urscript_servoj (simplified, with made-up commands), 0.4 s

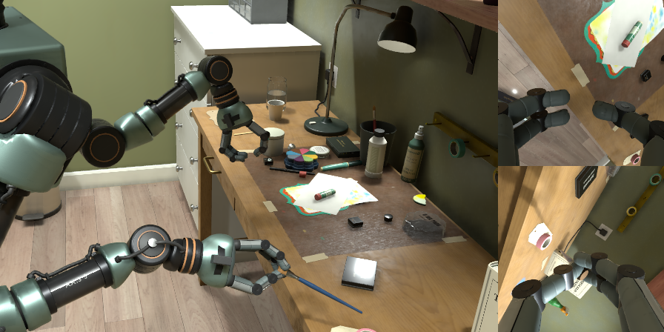R joints -39 4 138 -43 -34 14, 418 -329 128, 90 -36 -27, 41 44 80, 0, tips 0 -5 145, 12 0 144, -12 6 146. L joints 36 -10 84 9 -102 138, 634 96 123, 28 -32 -91, 58 -70 42, 22, tips 0 20 129, 12 -19 131, -12 -19 130. Torso joints 642. Camera -107 -1015 741, 50 75 -43, 84 -54 4
right: servoj([-0.6871, 0.0704, 2.4045, -0.7526, -0.5949, 0.2363])
right: rq_move(255)
right: set_thumb([0.000, -0.005, 0.145])
right: set_index([0.012, 0.000, 0.144])
right: set_middle([-0.012, 0.006, 0.146])
left: servoj([0.6292, -0.1762, 1.4673, 0.1591, -1.7822, 2.4107])
left: rq_move(210)
left: set_thumb([0.000, 0.020, 0.129])
left: set_index([0.012, -0.019, 0.131])
left: set_middle([-0.012, -0.019, 0.130])
set_torso([0.642])

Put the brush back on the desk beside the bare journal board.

right: servoj([-0.6497, 0.0418, 2.3676, -0.7090, -0.5284, 0.1589])
right: rq_move(254)
right: set_thumb([0.000, 0.009, 0.137])
right: set_index([0.012, -0.009, 0.139])
right: set_middle([-0.012, -0.014, 0.134])
left: servoj([0.6298, -0.1755, 1.4660, 0.1601, -1.7818, 2.4110])
left: rq_move(211)
left: set_thumb([0.000, 0.021, 0.129])
left: set_index([0.012, -0.019, 0.130])
left: set_middle([-0.012, -0.018, 0.130])
